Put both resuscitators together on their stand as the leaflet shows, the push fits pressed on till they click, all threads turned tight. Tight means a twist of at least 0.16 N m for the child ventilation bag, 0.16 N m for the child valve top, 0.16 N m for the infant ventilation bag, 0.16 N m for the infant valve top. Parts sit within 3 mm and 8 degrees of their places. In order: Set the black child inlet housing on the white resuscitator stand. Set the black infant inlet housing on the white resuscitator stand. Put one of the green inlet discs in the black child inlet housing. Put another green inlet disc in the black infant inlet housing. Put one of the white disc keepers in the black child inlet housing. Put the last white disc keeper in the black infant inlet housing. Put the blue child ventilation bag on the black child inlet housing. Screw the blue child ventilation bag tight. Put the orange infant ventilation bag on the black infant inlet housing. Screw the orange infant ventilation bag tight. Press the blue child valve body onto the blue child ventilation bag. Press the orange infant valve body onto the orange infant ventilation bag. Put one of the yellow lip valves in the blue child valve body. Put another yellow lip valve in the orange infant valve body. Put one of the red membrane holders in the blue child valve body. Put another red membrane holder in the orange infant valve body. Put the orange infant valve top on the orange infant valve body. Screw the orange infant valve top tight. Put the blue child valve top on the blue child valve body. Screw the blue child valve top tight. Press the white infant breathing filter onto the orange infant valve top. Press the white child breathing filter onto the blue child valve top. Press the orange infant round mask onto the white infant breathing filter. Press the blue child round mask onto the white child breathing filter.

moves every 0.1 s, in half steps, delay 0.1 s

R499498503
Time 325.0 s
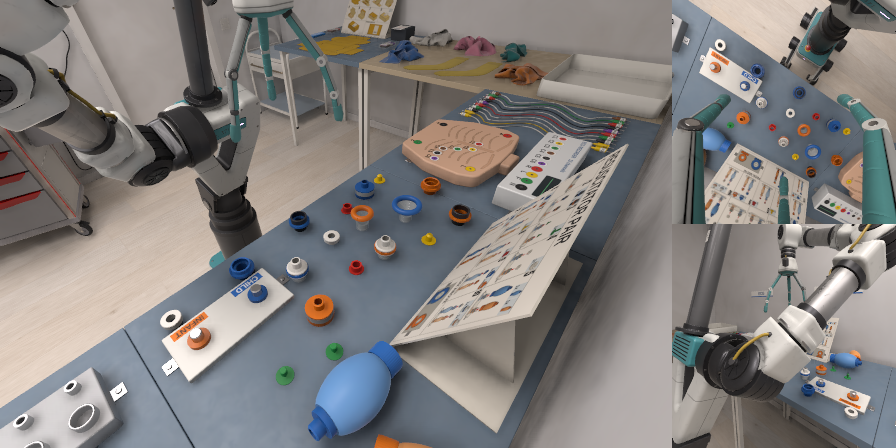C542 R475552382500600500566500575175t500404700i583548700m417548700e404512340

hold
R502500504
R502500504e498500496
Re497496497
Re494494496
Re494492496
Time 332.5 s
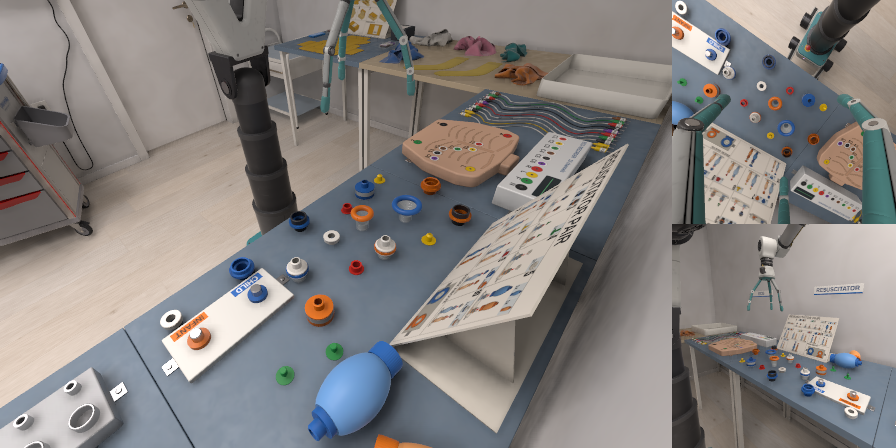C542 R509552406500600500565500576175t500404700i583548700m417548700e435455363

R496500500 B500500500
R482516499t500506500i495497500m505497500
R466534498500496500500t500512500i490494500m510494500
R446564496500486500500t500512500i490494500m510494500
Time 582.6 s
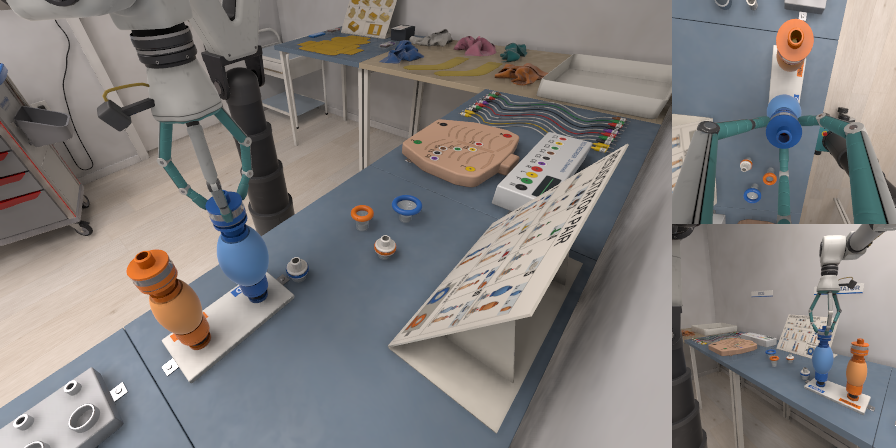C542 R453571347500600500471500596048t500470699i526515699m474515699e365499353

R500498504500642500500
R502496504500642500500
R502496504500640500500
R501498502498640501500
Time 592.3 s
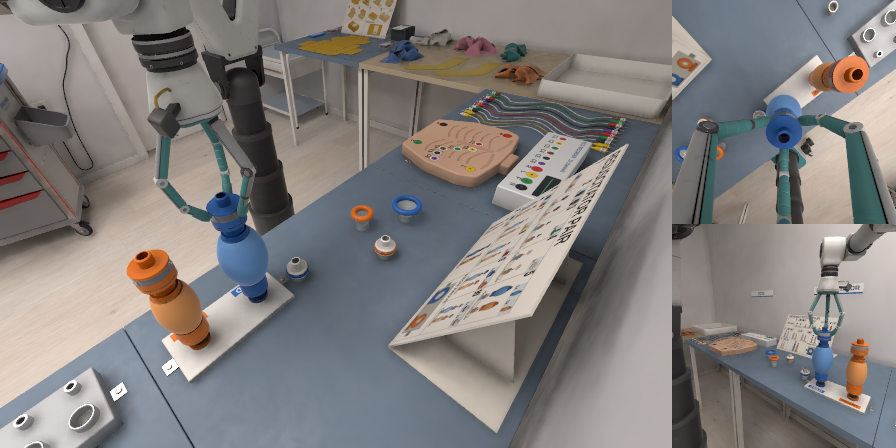C542 R453572347500600500412500547047t500470698i526515699m474515699e365499353

R501496502498632501500
R500496504498634501500
R500498504500634500500
R500496504500614500500
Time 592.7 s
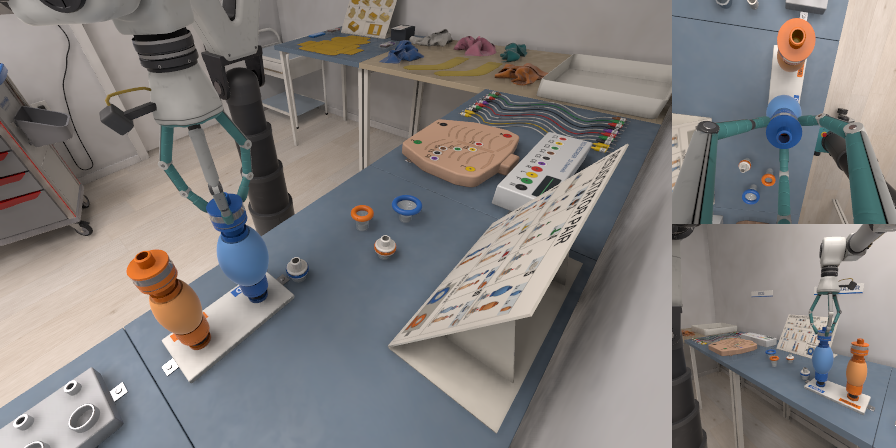C542 R453572346500600500469500595047t500470698i526515699m474515699e365499353

R501496502500580500500
R502496504500550500500i484493496m514491496
R502496504500532500500
R500496504500526500500
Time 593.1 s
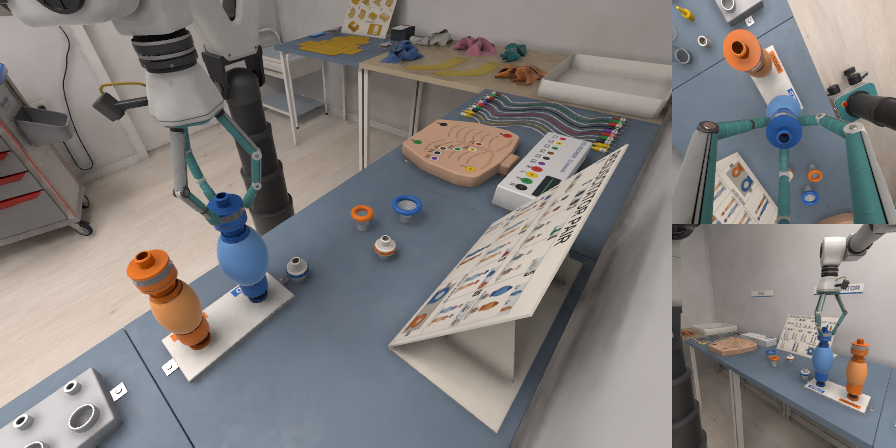C542 R453572346500600500523500597047t500470698i526515699m474515699e365499353

R502496504498524501500
R501496502498524501500
R502496504500524500500
R499496503500524500500
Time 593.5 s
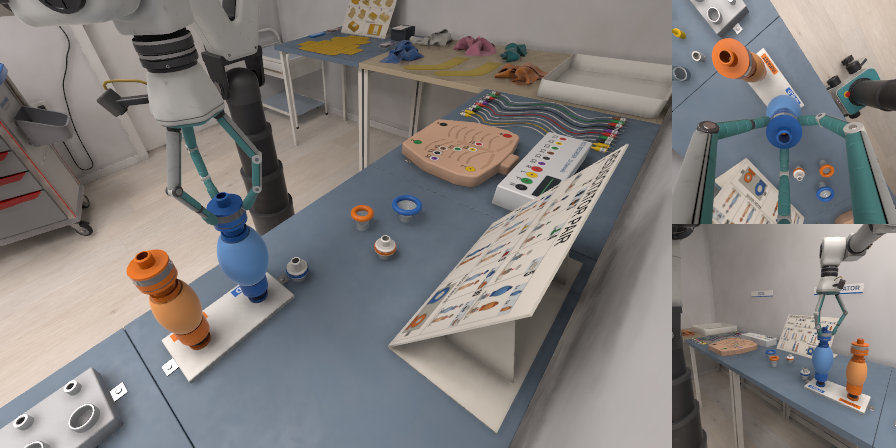C542 R453572347500600500537500593047t500470698i527515699m474516699e365500353

R499496503500524500500t500510498i483495496m512489496
R500496504500522500500
R500496504500516500500
R500496504500512500500i482495495m512488496e492490502
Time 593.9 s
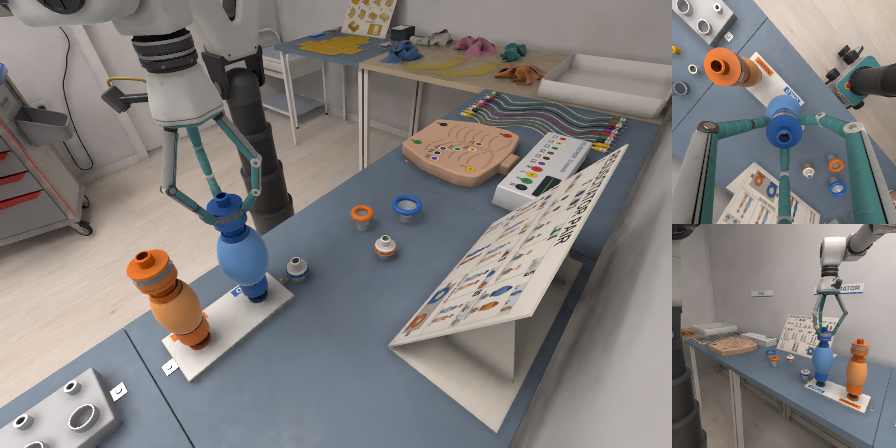C542 R453572346500600500549500587048t500470699i527514699m474516699e365500353

R500496504498510501500
R502496504498510501500
R502496504500510500500i481496495
R501496502500508500500
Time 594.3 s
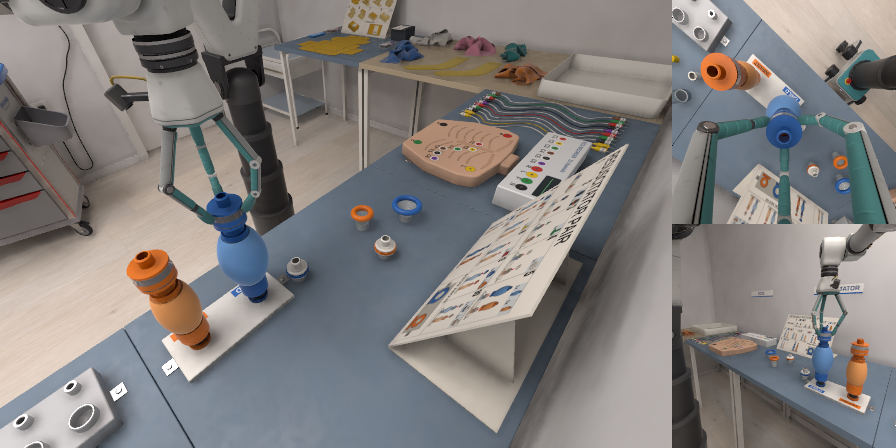C542 R453572347500600500554500584047t500470699i527514699m474516699e365499353

R499496503500508500500
R499496503500510500500i482497496m511487496
R500496504500510500500
R502496504500510500500
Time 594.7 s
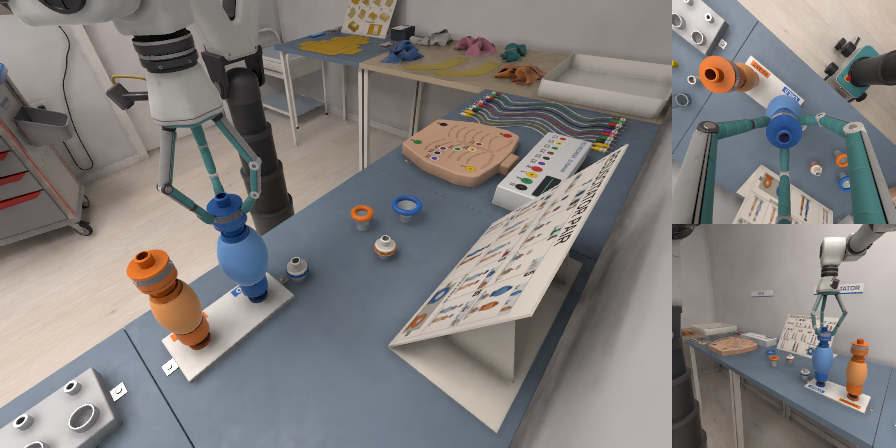C542 R453572347500600500557500582048t500470699i527515699m474516699e365499353

R502496504500510500500i481497495
R499498503500498500500
hold
hold
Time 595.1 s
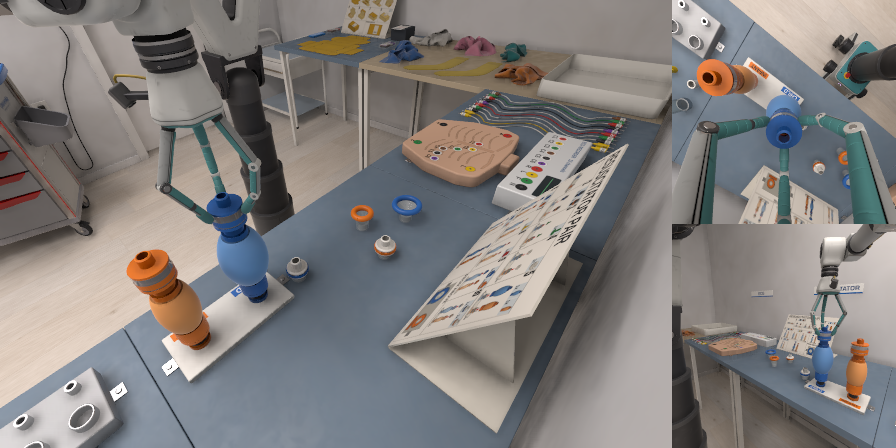C542 R453572347500600501560500580048t500470699i526515699m474515699e365499353

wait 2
Rt500507498i487498497m509491497
R502496504500504500500t500502499i496499499m503497499
Rt500499500i501500500m499500500
R502492504t500499500i501501500m499500500
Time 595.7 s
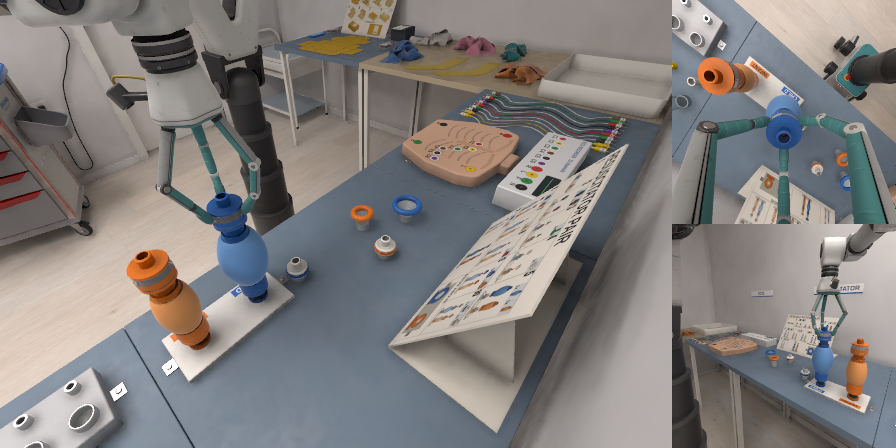C542 R453572347500600501558500581048t500470698i526516699m473515699e365499353

R500472504t500498500i501502500m498501500
R500448504t500498500i501502500m498501500
R508428507t500497500i502501500m498501500
R519424511498498501500t500501501i498498500m502499500
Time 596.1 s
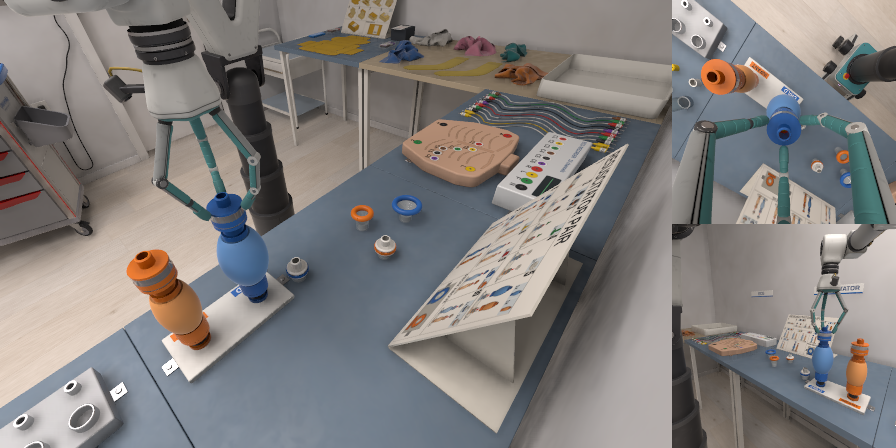C542 R453569347500600501559499580053t500467698i528517699m471516699e365498353

R544444520t500507501i496497500m507496500
R569472530t500510501m508496501
R593506538500496500500t500504500i496498500m503498500
R610532543500494500500t500503500i496498500m503499500
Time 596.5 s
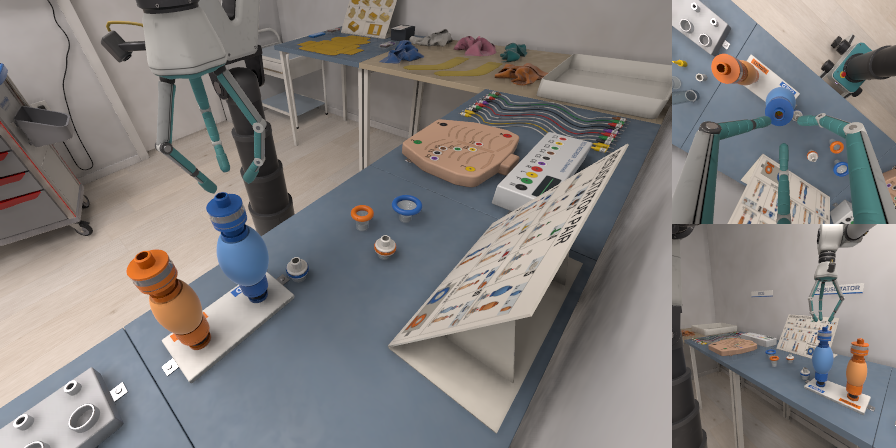C542 R459559349500600500559500581043t500473699i526515699m476513699e372496351

R619550547500492500500t500501500i501500500m501500500e607522481
R619560549500490500500t500506499i496497499m507496499
R617566548499488498500t500501500i499499500m501499500
R614572547499486498500t500504499i494497499m505497499
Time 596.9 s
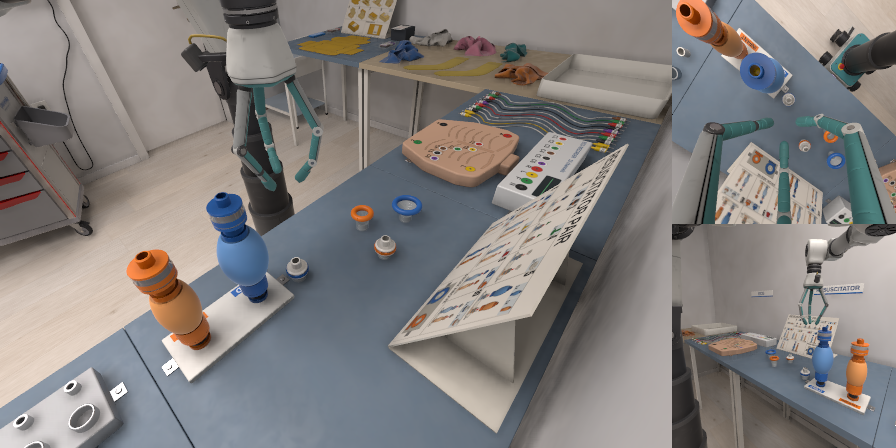C542 R478567356499600500555500583037t500476699i523513699m479512699e391500347

R610578544499486498500t500498501i500500501m497501501
R608580544499488498500
R605584543499490498500m497502501
R600590541499490498500t500499500m499501500
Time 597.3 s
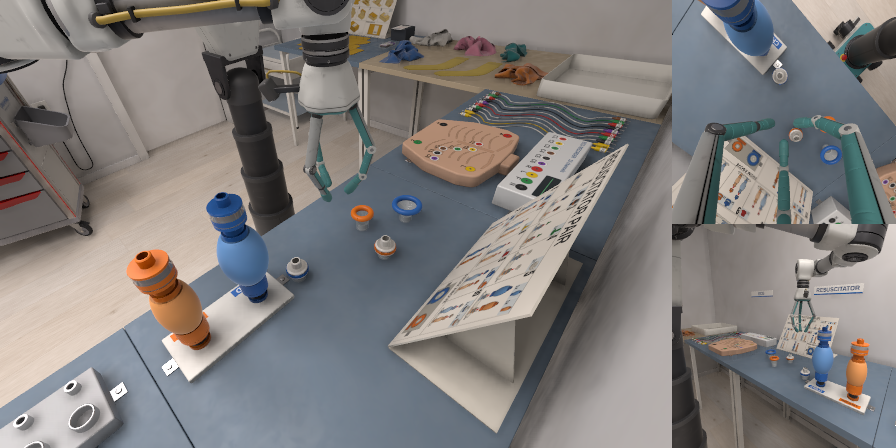C542 R498580363499600501549500587034t500477700i521512699m480511700e411506349

R594598539
R584604536
R566610529497498499500
R549608522
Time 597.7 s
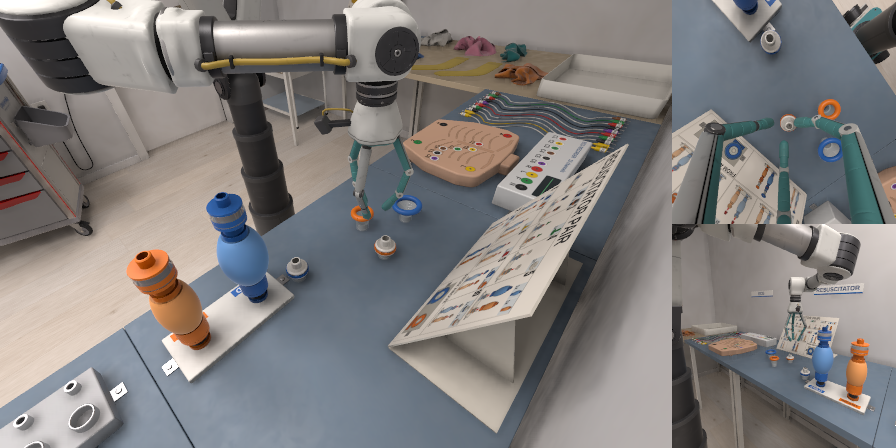C542 R514596370499600501545500589036t500476700i521512700m479512700e428515354

R530594514
R514574509
R505542504
hold
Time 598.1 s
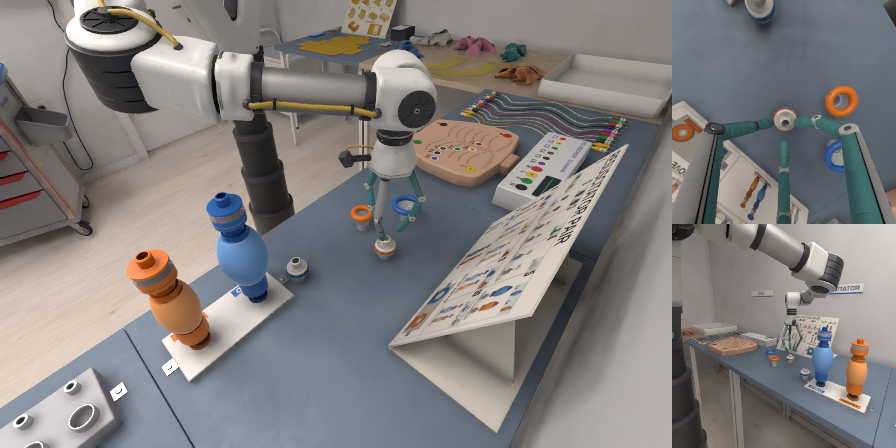C542 R521613372499600500544501590036t500476700i521512700m479512700e435523359

R501502502
hold
hold
R498502505t500503499i497498499m503498499
R498506510t500508498i490495497m510495497
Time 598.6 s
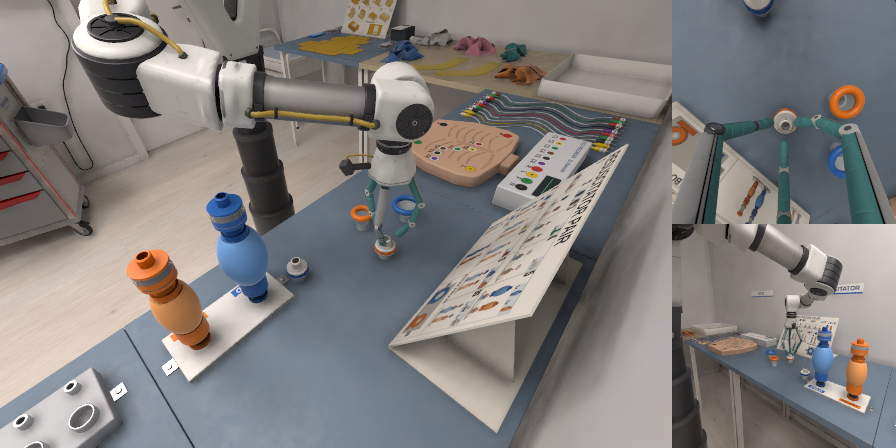C542 R521616372500600500544501590036t500476700i521512700m479512700e435524359

R498516510t500502499i497498499m503498499
R499522507t500506499i492496498m508496498
R500524504t500501501i500500502m500500502
R499520503i499499502
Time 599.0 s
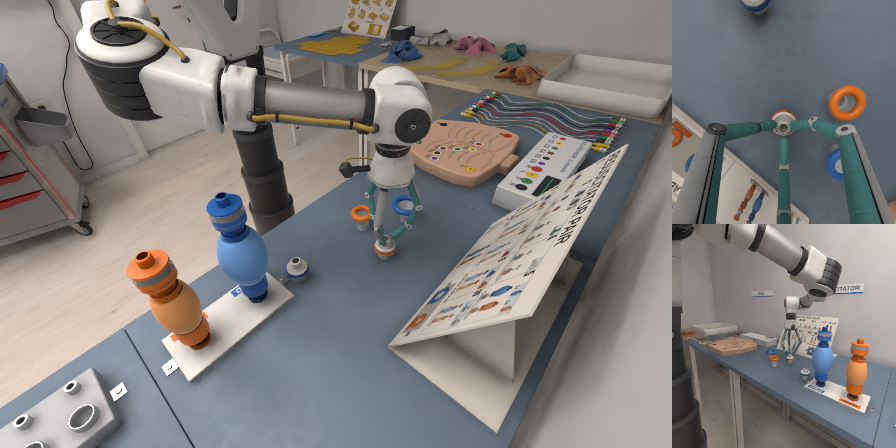C542 R521618373500600500544501590022t500481698i515509698m485509698e435525360

R499514503t500498501i502501501m498501501
R501506502t500507498i491495497m508495497
Rt500514496i483490494m517490494
Rt500516494i480489492m520488492
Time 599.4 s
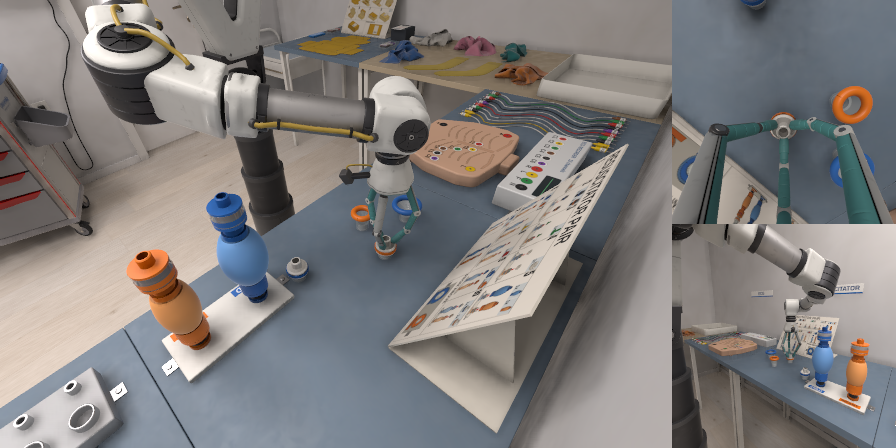C542 R521621373500600500544501590019t500483699i513508699m487508698e435527361

Rt500515495i482489493
R499498503
hold
R499494503
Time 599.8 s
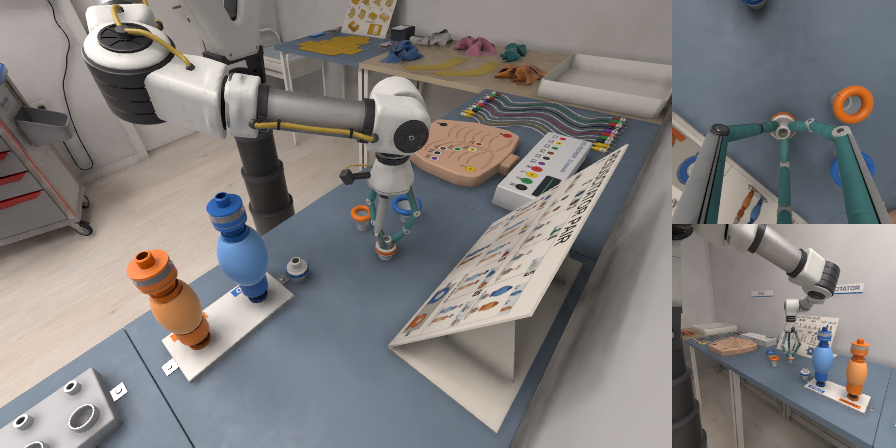C542 R521621373500600500544501590015t500485698i511507698m488508698e436527361

R497474499
R494450492
R480426474e471458474
R466412455
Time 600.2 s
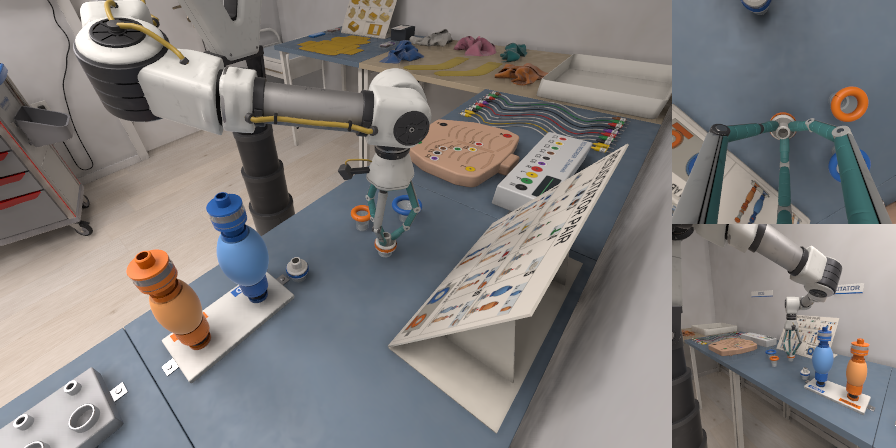C542 R520617372500600500544501590015t500485698i511507698m488508698e435525360

R448408434m517487492
R438410424
R433416418
R428420416
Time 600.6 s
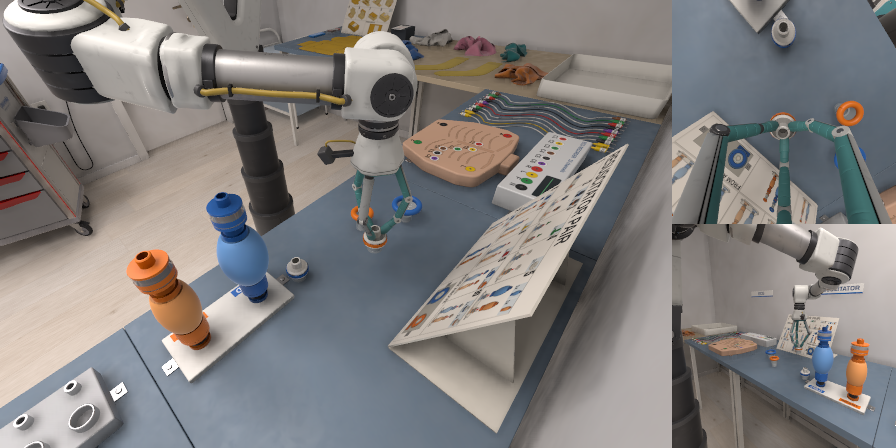C542 R512602361500600499544500590015t500485698i511507698m488507698e426517354

R423424416
R420426418
R414426420500500500500
R411428427
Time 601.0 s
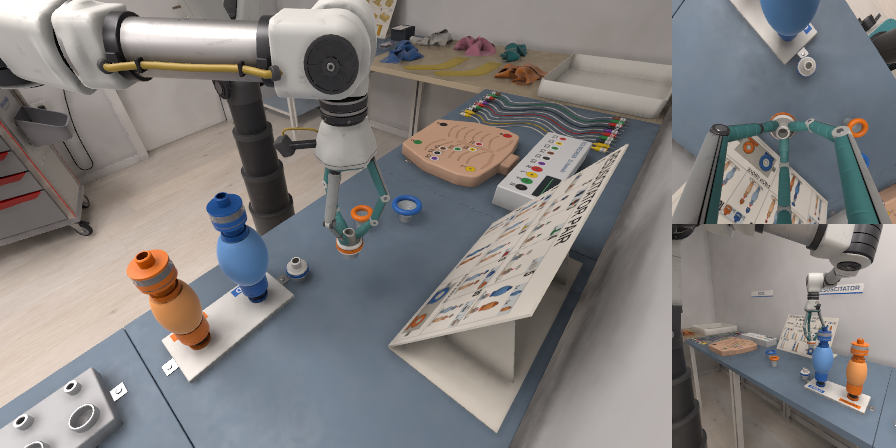C542 R499589346500600500544500590015t500485698i511507698m488507698e412510349

R406428431
R401430438
R395430448
R390432455
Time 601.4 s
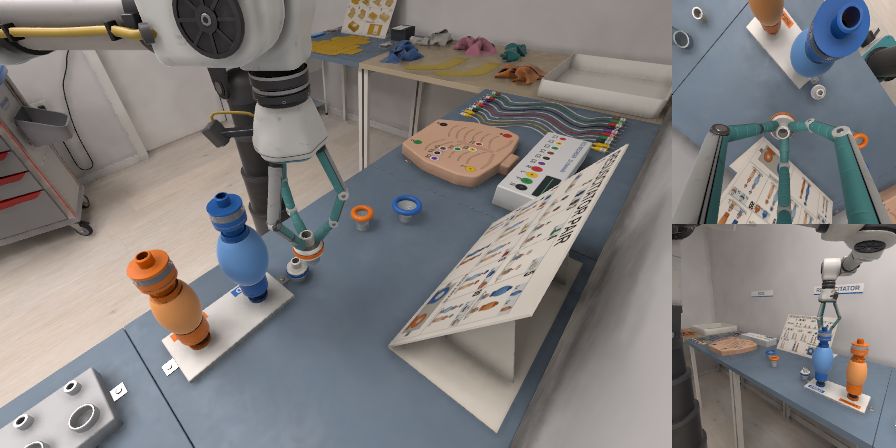C542 R483578334500600500544500590015t500485698i511507698m488507698e396504348

R385434464
R380436472
R379438479i484489493m517486492
R377440484
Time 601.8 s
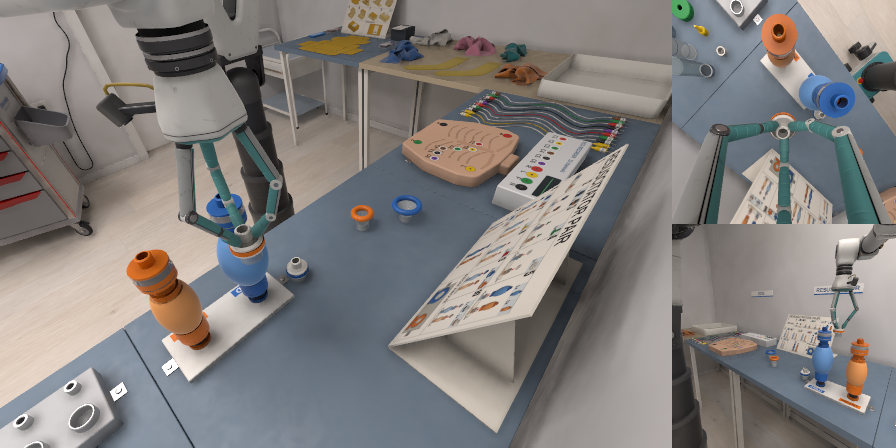C542 R463567327501600500544500590015t500485698i511507698m488507698e379499349

R376444490
R377450493
R390466496
R407482498
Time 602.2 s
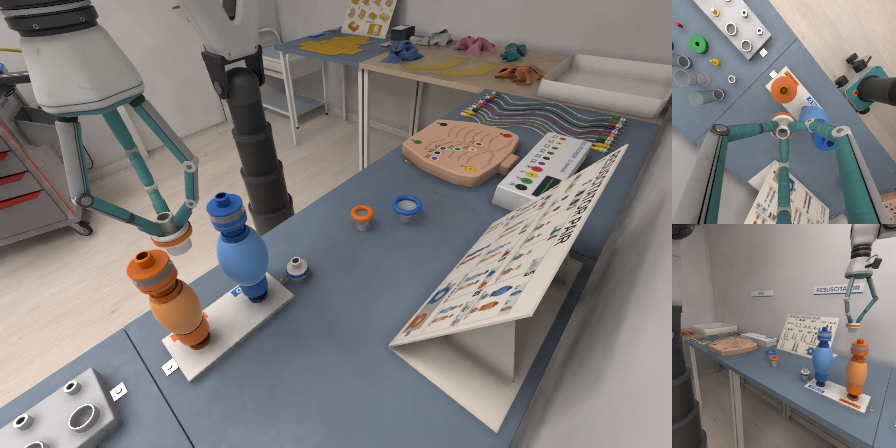C542 R442558324500600499544500590015t500484698i511507698m488507698e361495355

R435504500
R461520502
R483520502501500502500
R495512503
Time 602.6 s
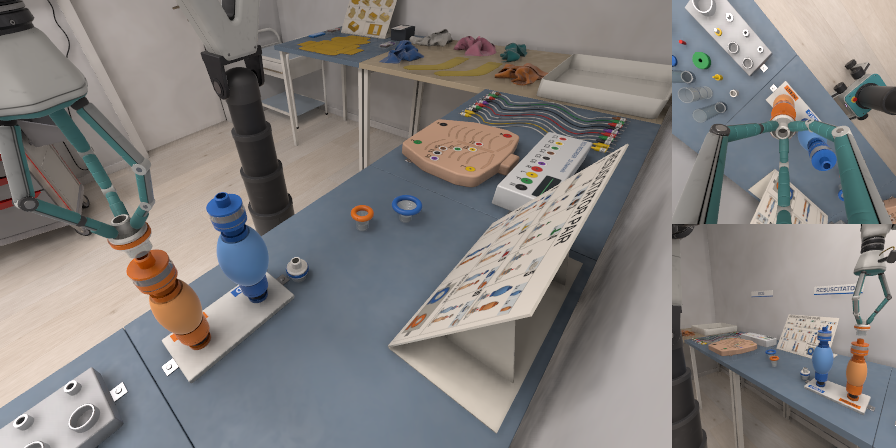C542 R431559323500600500544500590015t500484698i511507698m488507698e351494360

hold
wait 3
R500498504
R501500506
R499506507
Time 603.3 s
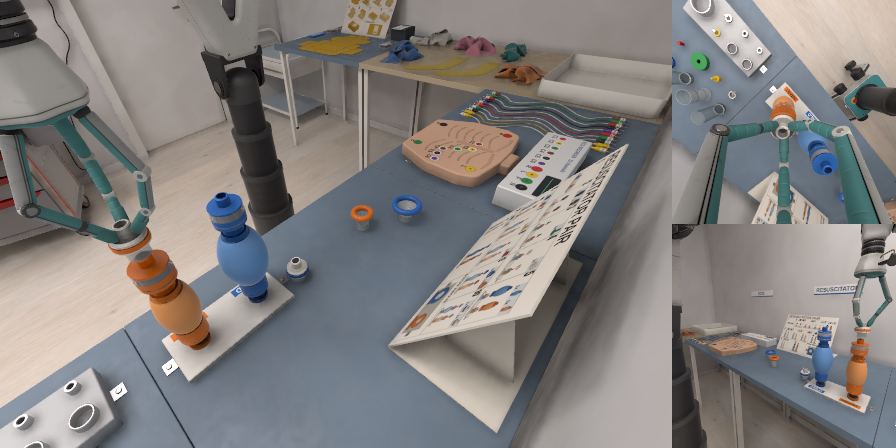C542 R431561323500600500544500590015t500484698i511507698m488507698e350494360

R501508506
R500512504t500514496i484488493
R500512504
R500512504
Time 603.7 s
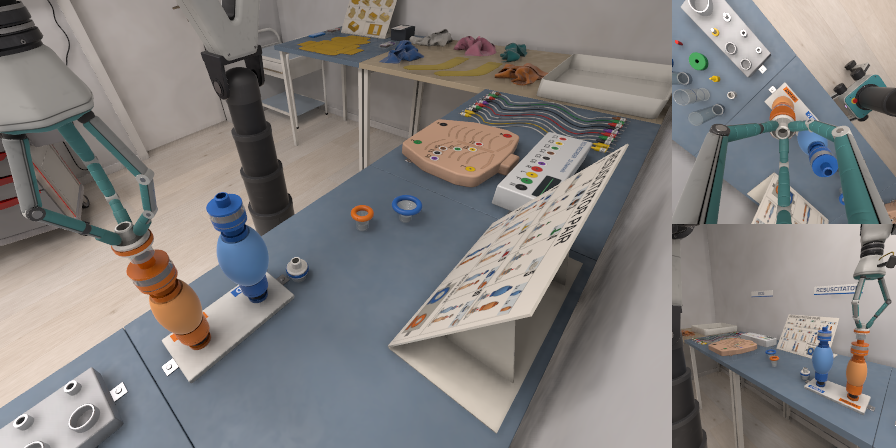C542 R431562324500600500544500590015t500484698i511506698m488507698e350494360

R500510504
R500510504
R499512503
R501512502
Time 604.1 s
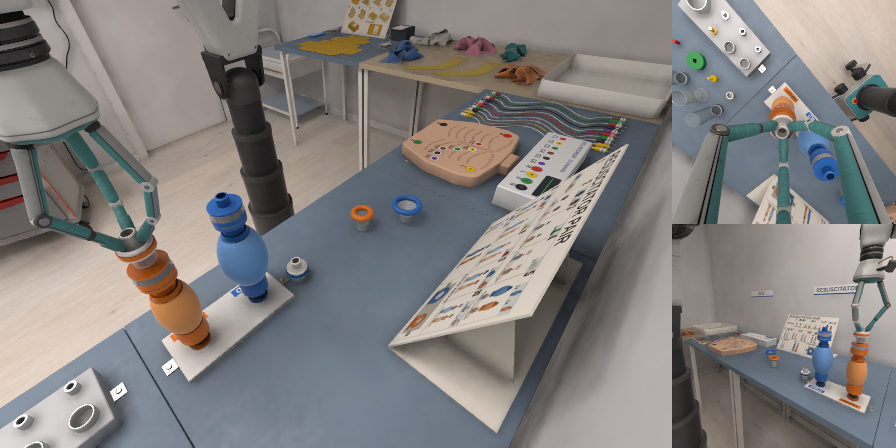C542 R431565324500600500544500590015t500484699i511506698m488506698e350495360

R501512502
R500516504
R500520504
R499526503
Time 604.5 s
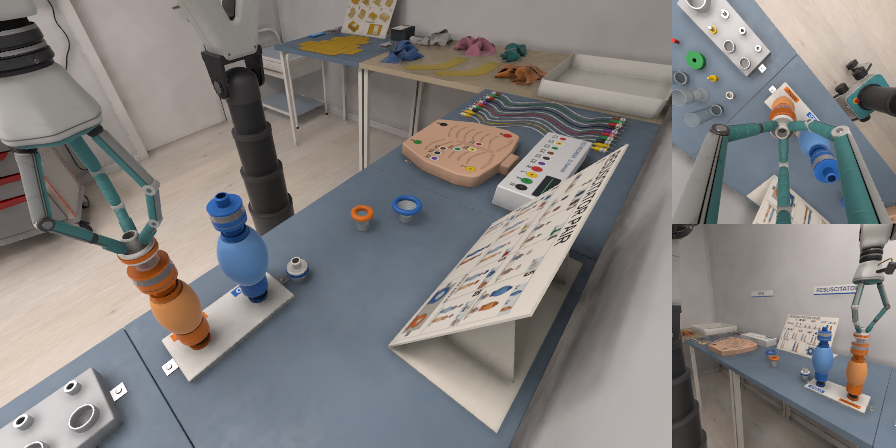C542 R431565324500600499544501590015t500484699i511506698m488506698e350495360

R499530503t500515495i483491493m519490493
R499534503
R500498500
R500498500
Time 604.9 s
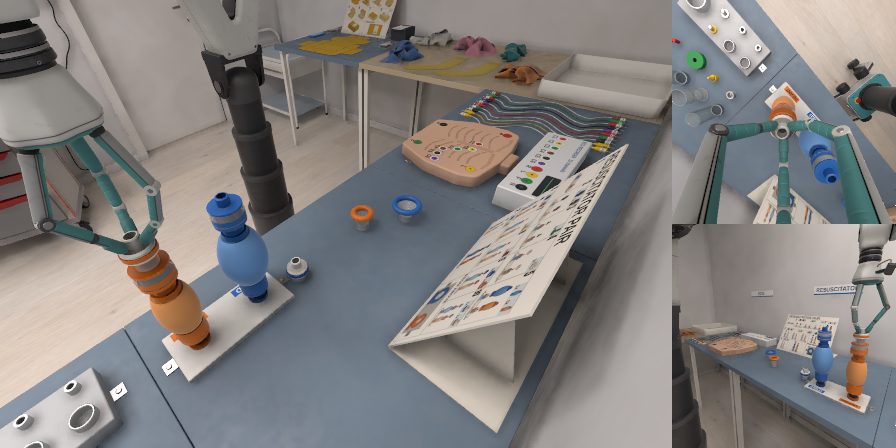C542 R431566324500600499545501590015t500484698i511506698m488506698e350495360

hold
R499500503500500500500
hold
R500500504i483489493
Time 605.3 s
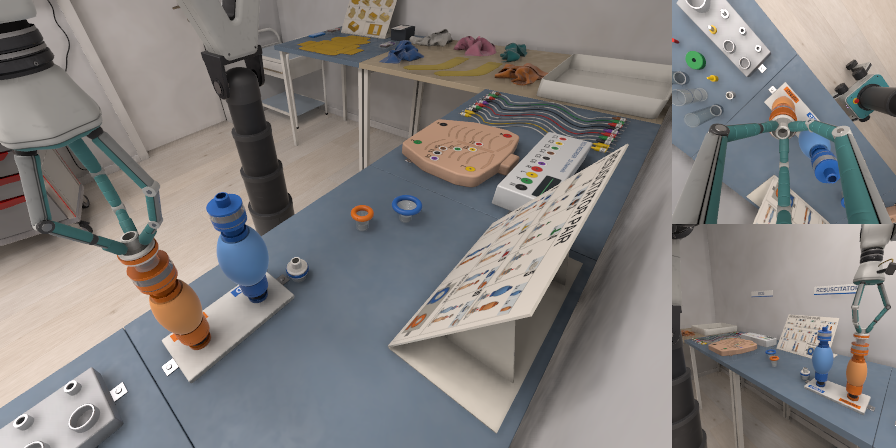C542 R431566324500600500544500590015t500484698i511507698m488507698e350495360

R500498504
R500494504
R500492504
R500492504
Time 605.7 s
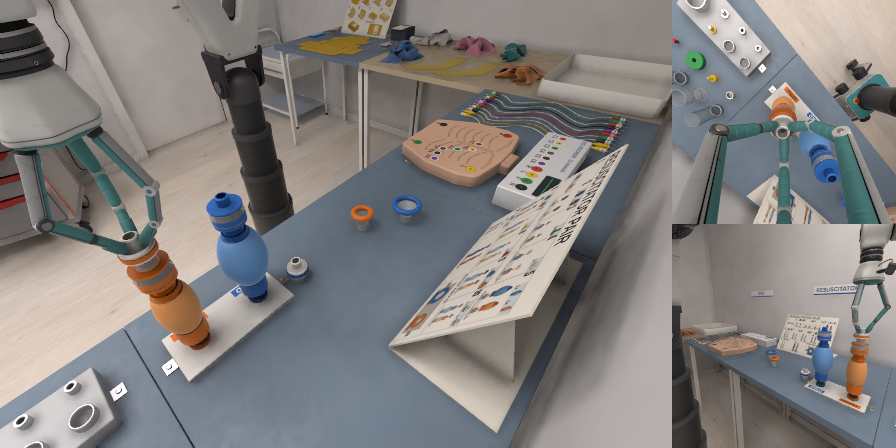C542 R431566324500600500544500590015t500484698i511507698m488507698e350495360

hold
Ri483489492m518488492
hold
hold
R500496504
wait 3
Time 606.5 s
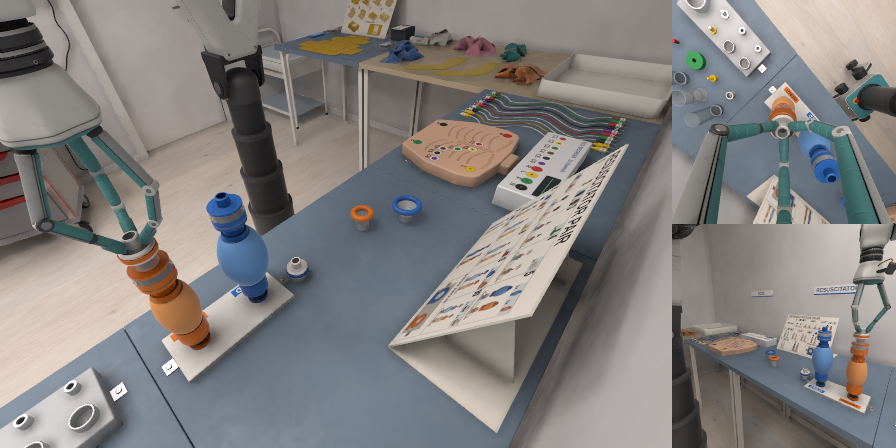C542 R431566324500600500544500590015t500484698i511506698m488507699e350495361

Rt500510497i489493495m512492495
R500494504t500502499i497498499m503498499
Rt500499500i501500500m499500500
R502490504t500499500i501501500m499501500
R505478504500498500500t500499500i501501500m499501500
R510466506500494500500t500501500m501500500
R528472510500482500500t500496500i503502500m497502500
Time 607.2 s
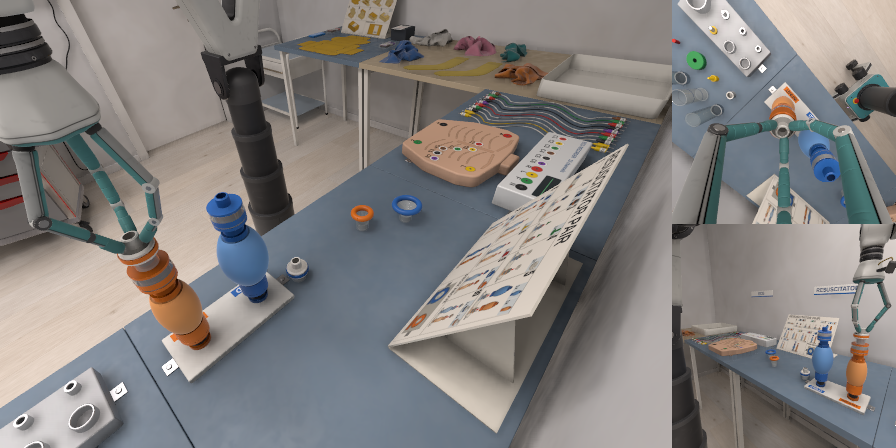C542 R431564324500600500544500590020t500482698i513508699m486508699e350495360

R551490516500468500500t500493500i507504500m494503500
R579520522500446500500t500495501i507504501m493503501
R599544526500426500500
R609564532500406500500i502501501
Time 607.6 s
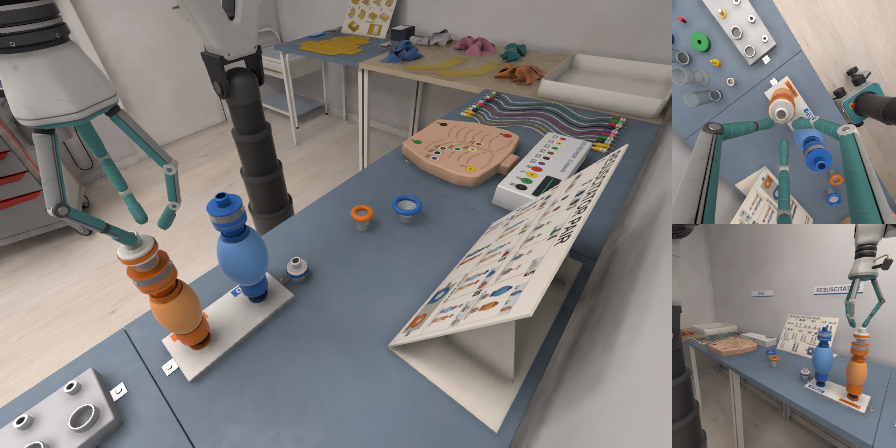C542 R438562326500600500529500596032t500476699i518511699m481511699e355496357

R610574536500392500500i501500500m499501500
R608580539500380500500t500499500i501500500
R606580540499374498500e585530477
R600582545499372498500
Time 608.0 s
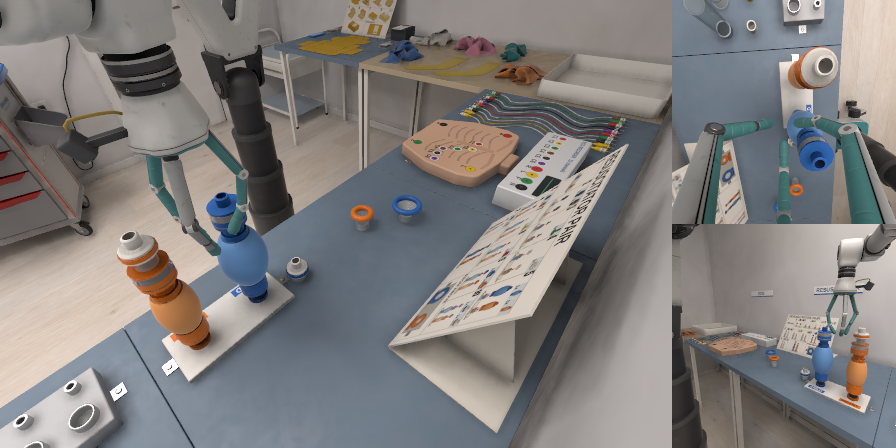C542 R457574331500600500470500595035t500476699i520512700m479512700e371501352

R594582551499370498500
R582584564499372498500
R566586576499376498500
R535582590499384498500
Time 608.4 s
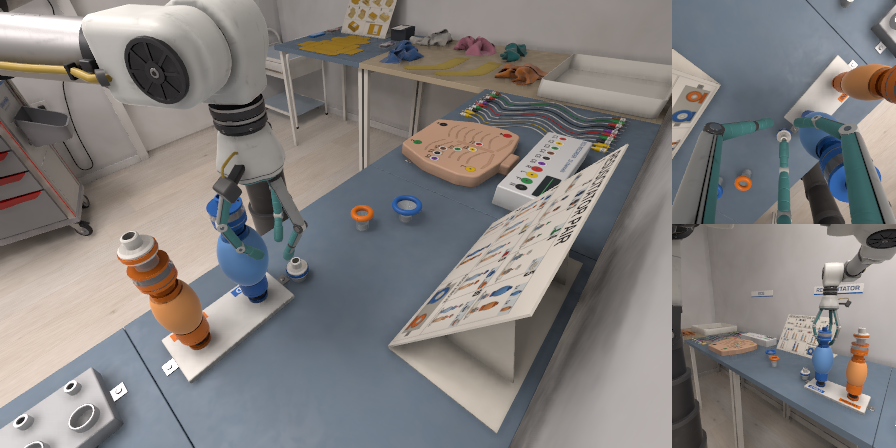C542 R473589339500600500413500549036t500475699i521512700m479512700e385507349

R505578597500392500500
R481580591500406500500
R471582575500422500500
R475578549502444499500
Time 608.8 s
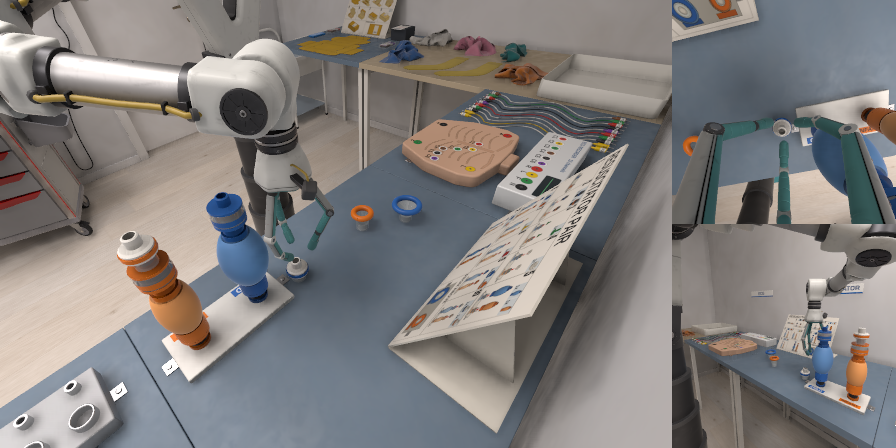C542 R476603354499600500401499486036t500475699i521512700m479512700e390513350

R484564526502464499500
R494540510
hold
R500504504
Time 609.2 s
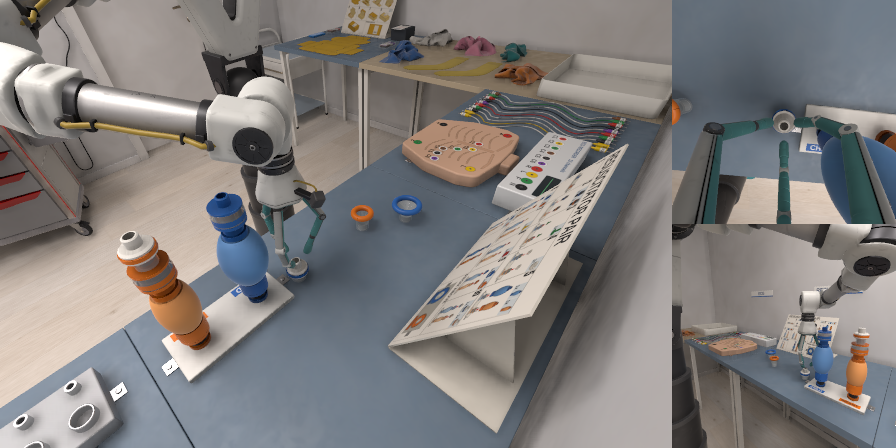C542 R473615360500600500408500460036t500475699i521512700m479512700e388517351

hold
hold
R499498503
R498506501t500502499i498499499m503499499
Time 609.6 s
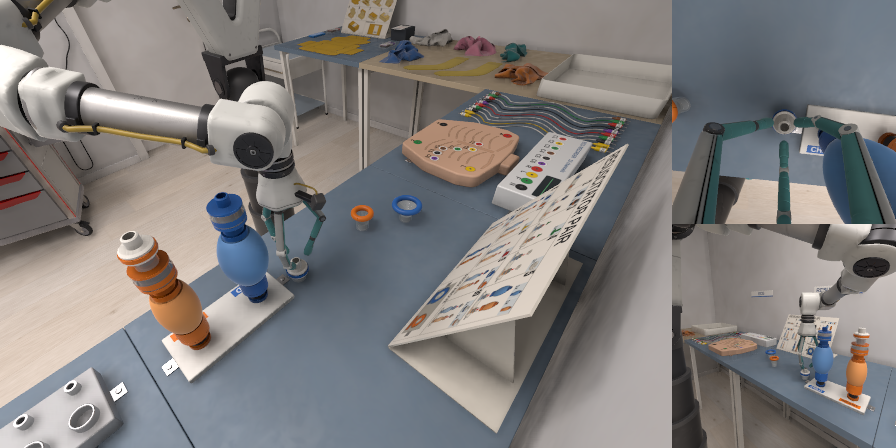C542 R473616360500600500408500460036t500475699i521512700m479512700e388518351

R498518501t500507498i491495497m509495497
R498528501t500504500i496498500m504497500
R498526501t500502501i498499501m502498501
R498518501t500502502i499499502m501499502
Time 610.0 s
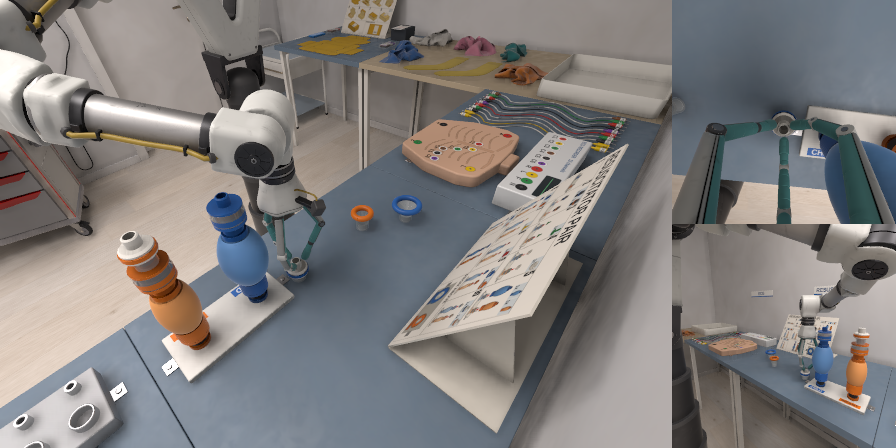C542 R472619360500600500408500460024t500480699i515509698m484509699e389519351

R499508503t500504500i497498500m504498500
Rt500505500i496498500m505498500
Rt500506500i496498500m505497500
Rt500501500i500500501
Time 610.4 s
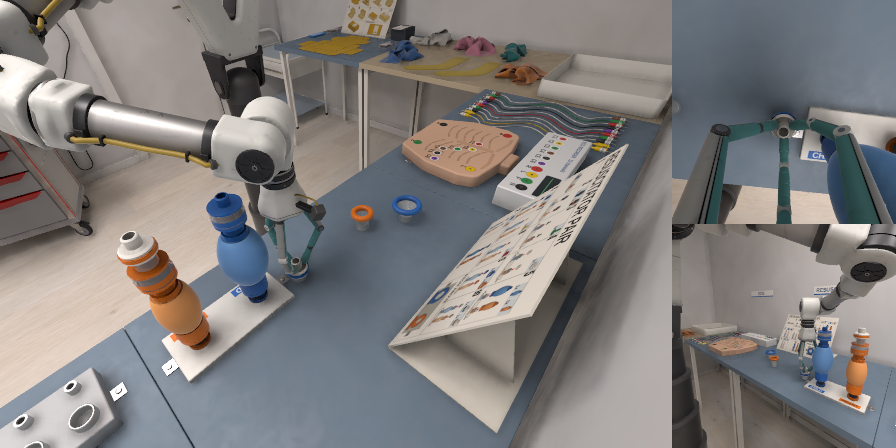C542 R473621360500600500408500460019t500484700i514508700m487508700e389520351

Rt500505498i493496497m507495497
Rt500511495i485491493m515491493
Rt500517493i479488490m520488490
R499486503
R499460503i480489492
